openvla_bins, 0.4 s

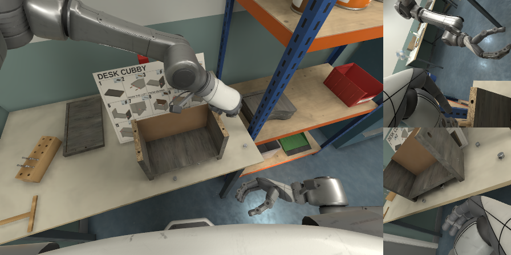R 176 249 576, -80 60 -5, -37 -43 83, 46, tips 14 20 134, 25 82 135, 6 82 135, -12 83 131. L 105 -47 568, 16 18 97, -93 -31 21, 3, tips 16 -37 135, 17 -64 136, 6 -47 81, -11 -44 71. Base. Head -5 56. Camera 1480, 0 -56 -83

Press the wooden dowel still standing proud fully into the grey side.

128 128 128 128 128 128 113 128 128 128 128 128 128 128 128 128 128 128 128 127 136 139 128 128 128 6 128 128 128 128 128 128 128 128 128 128 128 128 128 128 128 128 128
